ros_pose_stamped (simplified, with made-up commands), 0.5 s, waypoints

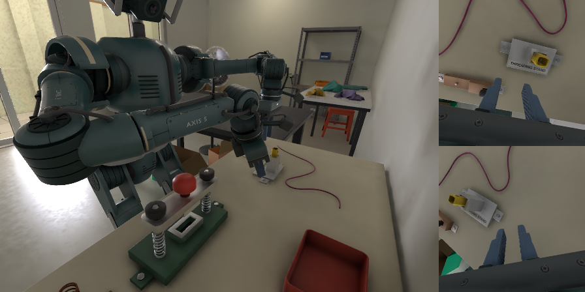R 476 -18 86, 11 45 -88, 64 -71 -29, 22. L 418 167 110, 1 0 -100, 1 -100 0, 36. Base. Camera 647 -491 356, -49 78 -40, 84 54 3
right_pose: {position: {x: 0.4759, y: -0.0180, z: 0.0855}, orientation: {x: -0.915, y: -0.322, z: -0.132, w: 0.202}}
right_gripper: {position: 0.0218}
left_pose: {position: {x: 0.4184, y: 0.1674, z: 0.1101}, orientation: {x: 1.000, y: 0.003, z: 0.007, w: 0.002}}
left_gripper: {position: 0.0360}
base: {forward: 0.0000, left: 0.0000, turn_left: 0.000}

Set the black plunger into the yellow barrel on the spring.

right_pose: {position: {x: 0.4758, y: -0.0181, z: 0.0847}, orientation: {x: -0.916, y: -0.322, z: -0.131, w: 0.202}}
left_pose: {position: {x: 0.3492, y: 0.2229, z: 0.0723}, orientation: {x: 1.000, y: 0.003, z: 0.004, w: -0.003}}
